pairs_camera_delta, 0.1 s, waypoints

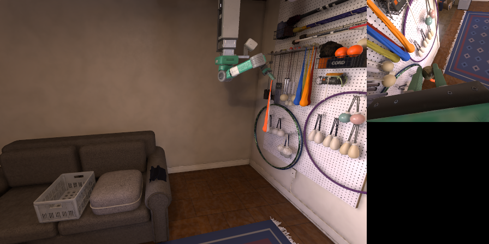R 891 -431 1648, 53 81 -24, -70 26 -67, 26. Base. Camera 1552, -2 -96 -27

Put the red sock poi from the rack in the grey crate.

position x=-12 y=+50 z=+6 rotation rx=+4.6 ry=+6.1 rz=+5.7 grip=-26 | base forward=+0 left=+0 turn_left=+0.0
